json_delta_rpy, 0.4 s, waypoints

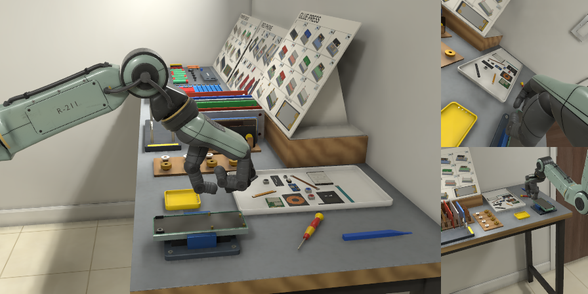R 582 -165 60, 0 0 -100, 92 -40 0, 3, tips 22 40 128, 24 72 130, 7 53 90, -13 49 79. Base. Camera 201 -787 425, 49 80 -35, 85 -52 0

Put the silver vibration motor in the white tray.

{"arm": {"position": {"x": -112.4, "y": -19.0, "z": -7.0}, "rotation": {"roll": -0.7, "pitch": -0.7, "yaw": 0.4}, "thumb": {"thumb_x": -0.1, "thumb_y": 0.0, "thumb_z": -0.1}, "index": {"index_x": -0.9, "index_y": 0.6, "index_z": 0.4}, "middle": {"middle_x": -0.1, "middle_y": 0.0, "middle_z": 0.1}, "ring": {"ring_x": 0.0, "ring_y": 0.0, "ring_z": 0.1}}, "base": {"forward": 0.1, "left": 0.0, "turn_left": 0.0}}
